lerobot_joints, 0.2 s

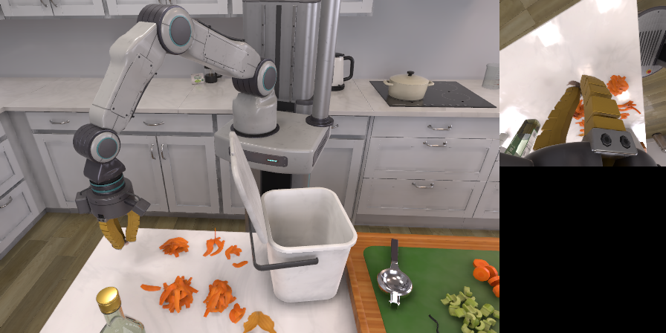R joints 14 56 83 41 66, 544 -118 80, 0 0 -100, -98 -17 0, 6. Torso joints 536. Camera 945 373 599, -79 -35 -51, -40 92 -2
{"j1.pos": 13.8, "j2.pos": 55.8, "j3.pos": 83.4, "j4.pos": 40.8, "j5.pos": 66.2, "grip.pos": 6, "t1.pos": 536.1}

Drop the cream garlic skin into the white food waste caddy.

{"j1.pos": 12.6, "j2.pos": 52.5, "j3.pos": 85.9, "j4.pos": 41.6, "j5.pos": 67.8, "grip.pos": 0, "t1.pos": 536.2}
